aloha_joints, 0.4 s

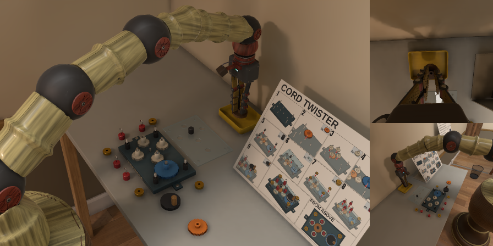R joints -18 62 12 41 0 64 15, 814 258 69, 1 0 -100, 5 -100 0, 14. Torso joints 247. Base. Camera 42 -740 1034, 38 67 -64, 87 -50 -1
[-0.317, 1.075, 0.206, 0.722, 0.002, 1.125, 0.268, 0.11, 0.247, 0.000, 0.000, 0.000]

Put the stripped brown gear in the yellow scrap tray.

[-0.317, 1.111, 0.213, 0.707, 0.002, 1.098, 0.268, 0.00, 0.247, 0.000, 0.000, 0.000]
